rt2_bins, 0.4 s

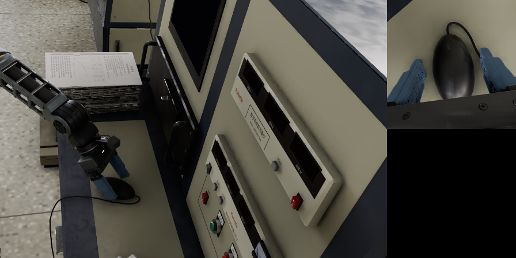R 361 -544 28, -31 -50 -81, -86 50 1, 78. Camera -469 -405 908, 73 -29 -62, -26 -96 14

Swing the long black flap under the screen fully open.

0 146 129 175 135 144 165 150
